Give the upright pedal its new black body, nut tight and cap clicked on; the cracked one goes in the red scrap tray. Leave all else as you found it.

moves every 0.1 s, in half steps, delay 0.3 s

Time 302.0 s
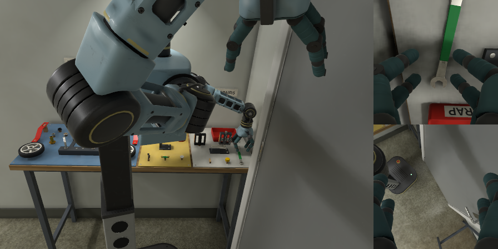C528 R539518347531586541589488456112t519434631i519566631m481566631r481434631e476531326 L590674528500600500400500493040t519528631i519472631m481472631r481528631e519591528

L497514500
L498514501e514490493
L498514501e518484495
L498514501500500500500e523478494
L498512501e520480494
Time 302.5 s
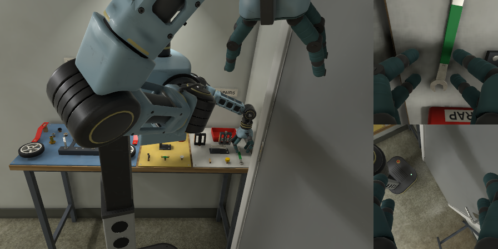C528 R539518347531586541589488456112t519434631i519566631m481566631r481434631e476531326 L590677528500600500400500493040t519528631i519472631m481472631r481528631e520592526

L498498501e499502498
Le494510499
hold
hold
hold
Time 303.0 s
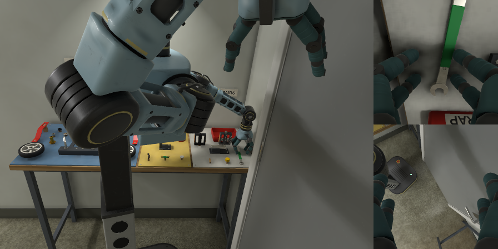C528 R539518347531586541589488456112t519434631i519566631m481566631r481434631e476531325 L591678528500600500400500493040t519528631i519472631m481472631r481528631e522589526

hold
L493502500500502500500
L488504501t500494500i500506500m500506500r500494500
Lt500488500i500512500m500512500r500488500
L491502501500502500500t500488500i500512500m500512500r500488500
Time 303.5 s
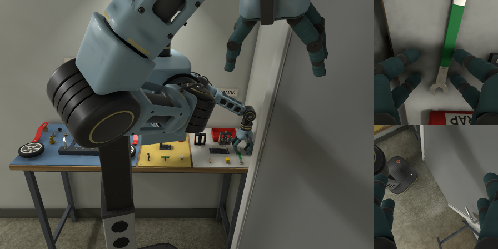C528 R539518347531586541589488456112t519434631i519566631m481566631r481434631e476531326 L591678528500600500400500493040t519528631i519472631m481472631r481528631e522590526

Lt500497500i500503500m500503500r500497500
Lt500483493i500524489m500525489r500475489
Lt500470483i500542471m500543471r500457471
Lt500465476i500547458m500548458r500453458
Lt500473481i500539465m500539465r500461465
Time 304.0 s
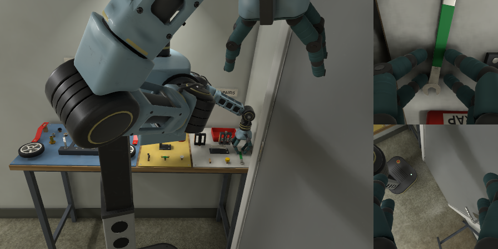C528 R539518347531586541589488456112t519434631i519566631m481566631r481434631e476531325 L589678528500600500400500495019t519518631i519482631m481482631r481518631e521590527

Lm500539464r500460464
Lt500472480i500540463m500540462r500460462
Lt500472479i500540462r500459461
Lm500540461
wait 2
L497478502
L497450502
L498410501
